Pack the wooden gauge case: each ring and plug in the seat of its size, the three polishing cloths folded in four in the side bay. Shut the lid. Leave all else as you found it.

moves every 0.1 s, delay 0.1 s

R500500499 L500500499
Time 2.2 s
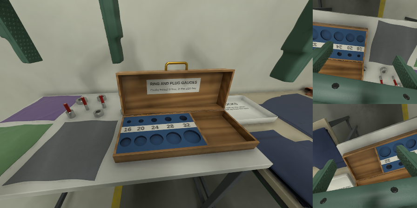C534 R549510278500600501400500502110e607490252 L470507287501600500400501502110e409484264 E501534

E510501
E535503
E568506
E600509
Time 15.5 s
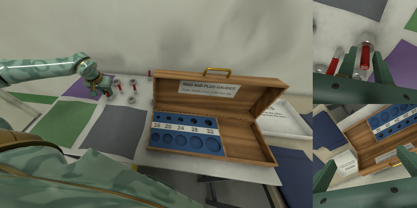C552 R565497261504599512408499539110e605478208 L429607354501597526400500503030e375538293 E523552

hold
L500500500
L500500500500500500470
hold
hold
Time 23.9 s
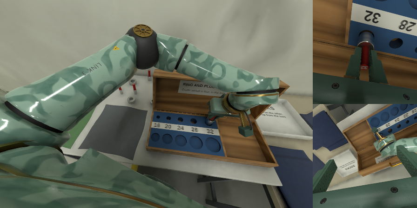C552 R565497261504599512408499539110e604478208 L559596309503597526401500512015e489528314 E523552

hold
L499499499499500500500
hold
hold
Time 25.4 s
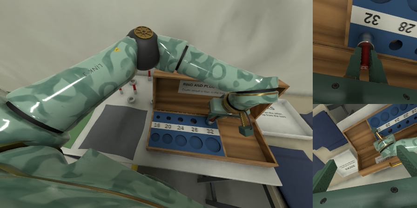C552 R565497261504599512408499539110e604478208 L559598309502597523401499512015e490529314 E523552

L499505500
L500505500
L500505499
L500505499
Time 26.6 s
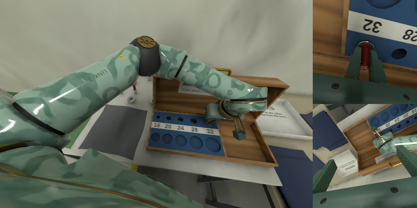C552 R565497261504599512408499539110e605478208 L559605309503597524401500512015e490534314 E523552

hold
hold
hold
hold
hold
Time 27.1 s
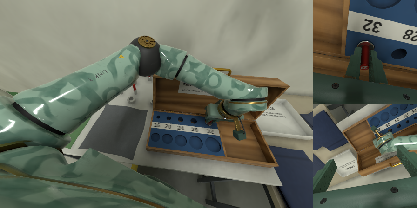C552 R565497261504599512408499539110e605478208 L559605309502597524401499512015e490534313 E523552

L499499499500500500519
hold
hold
L500500500
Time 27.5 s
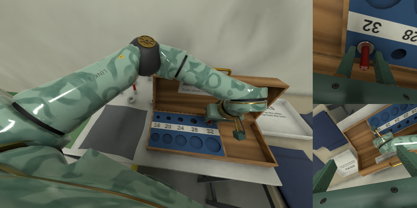C552 R565497261504599512408499539110e605478208 L559605309502597524401499512034e490533314 E523552

hold
hold
hold
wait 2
L499491498500500500503
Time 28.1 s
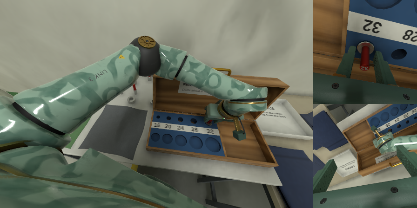C552 R565497261504599512408499539110e605478208 L559605309502597524401499512034e490534313 E523552

L498481496500500500505
L496470493
L493464492
L483465494
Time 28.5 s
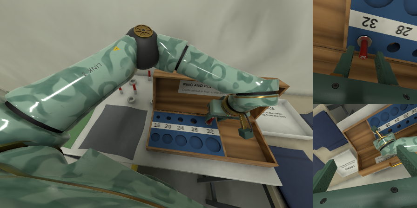C552 R565497261504599512408499539110e604478208 L558594306503597524401500512039e489526314 E523552

L471471498501499500500
L461482503
L455492506501499500503e462491519
L453497508e459496519
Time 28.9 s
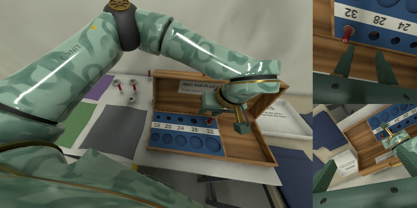C552 R565497261504599512408499539110e605478208 L543585307503597525401500512039e476518320 E523552

L453498508501499500500e459496516
L454498507501499501500e459495513
L453498508501499501500
L452498508501499501500
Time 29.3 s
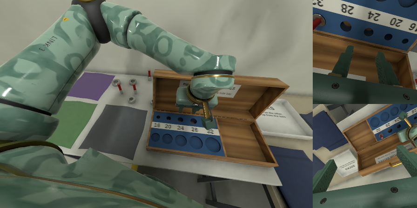C552 R565497261504599512408499539110e605478208 L523584310503596527401501511042e458517326 E523552

L453499508501499501500
L453499508501499501500
L453498508501499500500
L453497508502499500503
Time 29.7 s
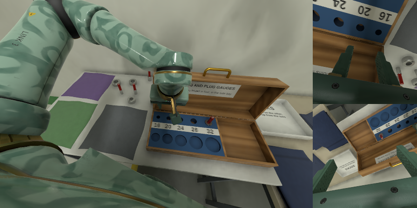C552 R565497261504599512408499539110e605478208 L503584314504596529400501510042e438515327 E523552

L453498508
L454498507501499501500
L454498508501499501500
L463499508
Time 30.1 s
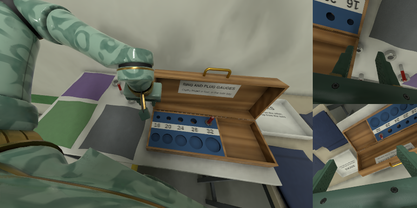C552 R565497261504599512408499539110e605478208 L484583317503595531400501509045e415515323 E523552

L480499505
L494500502
hold
hold
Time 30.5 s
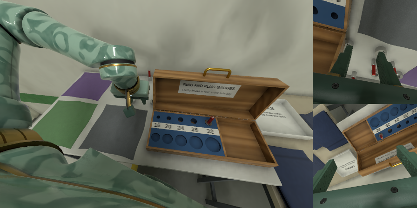C552 R565497261504599512408499539110e605478208 L479583318503595532400500509045e409516320 E523552

hold
hold
hold
L496500507
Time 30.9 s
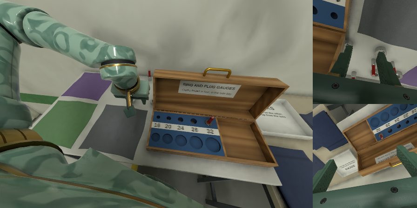C552 R565497261504599512408499539110e605478208 L479583318503595532400500508045e409516320 E523552

L490500515501499500500
L484500523
L480500529502499500500
L479500535
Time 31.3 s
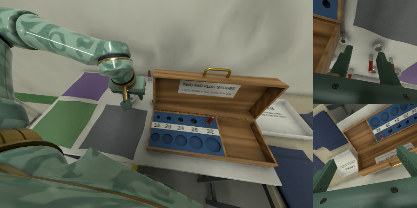C552 R565497261504599512408499539110e605478208 L473583328502594533400500507045e401518316 E523552

L481500539502500500500
L487500541503500500500
L493500542504500500500
L498501543504501500500
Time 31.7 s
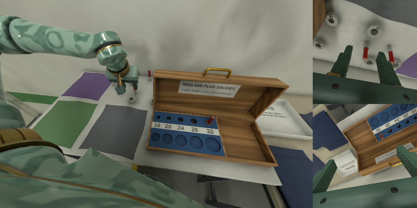C552 R565497261504599512408499539110e605478208 L467583345503593536400500507045e395521313 E523552

L502501544504502500500
L505502544
L507503544503501500500
L511505543504501499500
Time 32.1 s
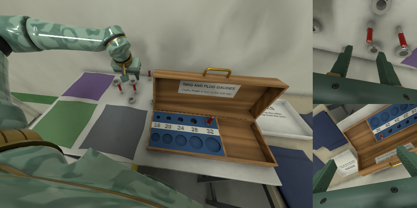C552 R565497261504599512408499539110e605478208 L468584364503592539400500509045e400522317 E523552

L514506542
L517507540502501500500
L520509538
L522511535
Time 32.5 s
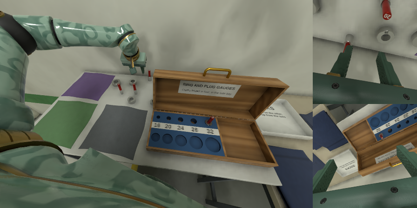C552 R565497261504599512408499539110e605478208 L474587381504591541401500510045e411524323 E523552

L523510532
L521509528
L517508522
L513505516502500499500
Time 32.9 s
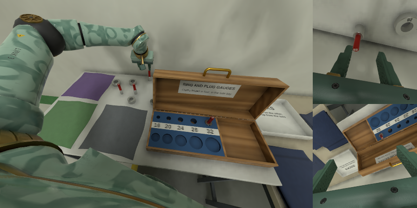C552 R565497261504599512408499539110e605478208 L482592394504591541401500510045e424528328 E523552

L510503511
L507502506
L503501502500500500500
hold
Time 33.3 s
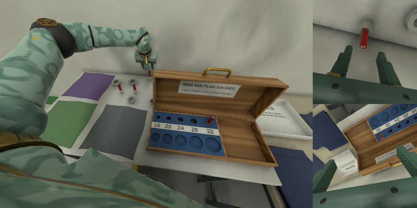C552 R565497261504599512408499539110e605478208 L485593397504591542400500510045e428529329 E523552

L500499499
hold
hold
L500499499
L500498499
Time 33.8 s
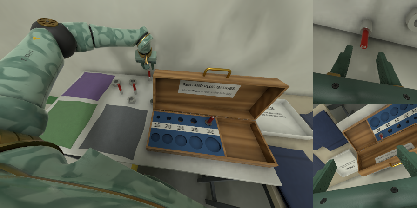C552 R565497261504599512408499539110e605478208 L485593397504591542400500510045e428529329 E523552

hold
hold
hold
L500505502500500500497
L501511504
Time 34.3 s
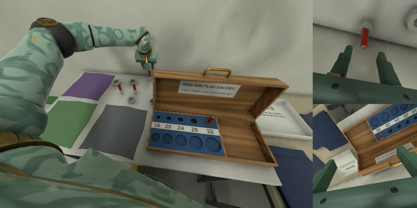C552 R565497261504599512408499539110e605478208 L485593397504591542400500510045e428529329 E523552

L502518506500500500493
L502522507500501500490
L501522506
L501519504
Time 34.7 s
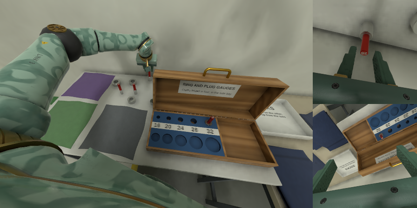C552 R565497261504599512408499539110e605478208 L486601400504591542401500511032e431535330 E523552

L501514502
L500509501
L500505500
hold
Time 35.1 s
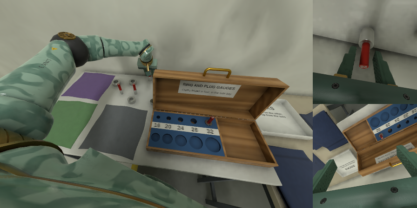C552 R565497261504599512408499539110e605478208 L486607401504591542401500511032e433537330 E523552

hold
L500499500500500500468
hold
hold
hold
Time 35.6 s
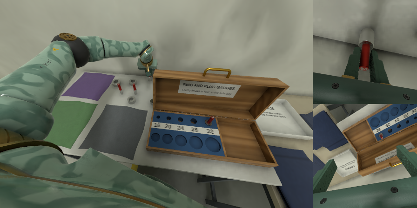C552 R565497261504599512408499539110e605478208 L486607401504591542401500511015e433537330 E523552

hold
hold
L499491498
L499482496
L499470494
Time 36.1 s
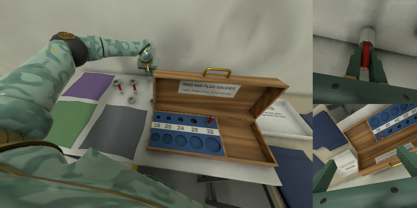C552 R565497261504599512408499539110e605478208 L486603400505591542401500511015e432535330 E523552

L498462492
L497457491
L496458488
L492465479499499500500
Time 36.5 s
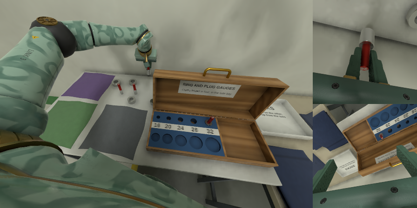C552 R565497261504599512408499539110e605478208 L485587396505591542401500511015e427526328 E523552

L488475469
L485486461498500501500
L484494458497500501500
L483499457496500500500
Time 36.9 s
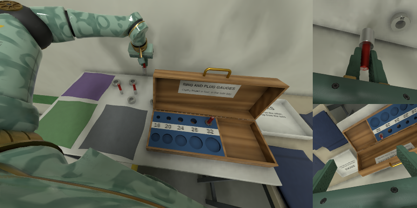C552 R565497261504599512408499539110e605478208 L479580381504591540401500510015e415520324 E523552

L483500456496500500500
L483500456497500500500
L483499456497500501500
L483500456496500501500
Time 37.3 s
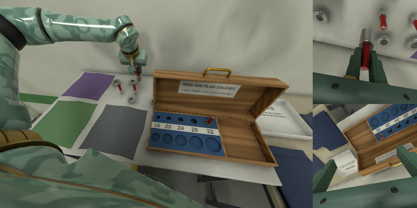C552 R565497261504599512408499539110e605478208 L472580363504593537401500511015e403520318 E523552

L484500457
L486500456497500500500
L489500456497500500500
L499500456497500501500
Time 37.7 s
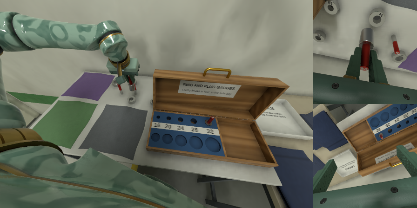C552 R565497261504599512408499539110e605478208 L466580345504594533401500511015e394521312 E523552

L510501457497500501500
L523501463
L531501468498501500500
L535501471
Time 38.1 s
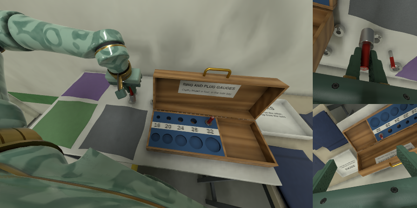C552 R565497261504599512408499539110e605478208 L474581329503595531401500511015e402518317 E523552

L537501473e545488519
L539502476
L541502479501501499500
L542502482502501499500
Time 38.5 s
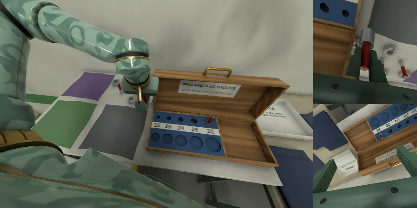C552 R565496261504599512408499539110e604478208 L491582319503595531401500511015e422513324 E523552

L542502486502501499500
L544502488503500499500
L545503490504500499500
L545503490504501499500
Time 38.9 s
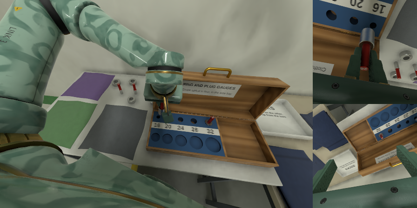C552 R565496261504599512408499539110e604478208 L509583314503594535401499511015e445512326 E523552

L544502490503501499500
L544502490503500499500
L545503491504500499500
L543506493504500499500
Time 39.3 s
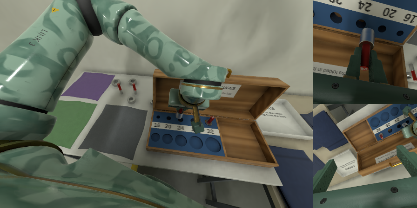C552 R565496261504599512408499539110e604478208 L527584310504592539401499511015e465513323 E523552

L539509496503501499500
L530514500
L520518504501500499500
L512517506
